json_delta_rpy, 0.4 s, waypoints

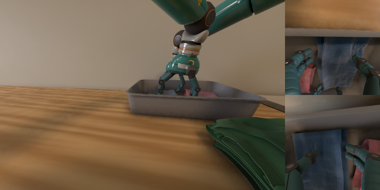R 707 -249 54, 30 1 -95, -30 -95 -10, 60, tips 0 -39 145, 12 39 146, -12 38 146. L 530 -189 65, 22 7 -97, 29 95 14, 94, tips 0 56 146, 12 -55 147, -12 -55 147. Base. Head -9 17. Camera 191 -14 181, 94 -14 -30, -15 -99 0

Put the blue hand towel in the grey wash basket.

{"right": {"position": {"x": 0.0, "y": -0.1, "z": 0.0}, "thumb": {"thumb_x": 0.0, "thumb_y": -0.3, "thumb_z": 0.0}, "index": {"index_x": 0.0, "index_y": 0.3, "index_z": 0.0}, "middle": {"middle_x": 0.0, "middle_y": 0.3, "middle_z": 0.0}}, "left": {"position": {"x": -1.8, "y": -1.5, "z": -0.2}, "rotation": {"roll": -0.8, "pitch": 0.4, "yaw": 0.0}, "grip": 0.57, "thumb": {"thumb_x": 0.0, "thumb_y": -13.0, "thumb_z": 0.0}, "index": {"index_x": 0.0, "index_y": 12.2, "index_z": 0.0}, "middle": {"middle_x": 0.0, "middle_y": 11.0, "middle_z": 0.0}}, "base": {"forward": 0.0, "left": -0.2, "turn_left": 0.0}, "head": {"pan": 0.1, "tilt": 0.1}}
